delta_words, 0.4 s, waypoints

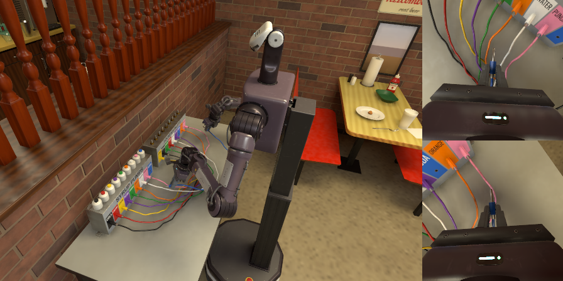R 22 995 1469, -26 91 33, 78 0 62, 13. L -150 995 947, -41 91 -11, -25 1 97, 13. Base. Camera 1878, 3 60 80, 100 -5 0

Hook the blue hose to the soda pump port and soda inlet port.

R left 109 down 30 near 21 ccw 25 close 13 L left 63 down 29 away 112 tipaway 1 cw 24 close 13 B500500500
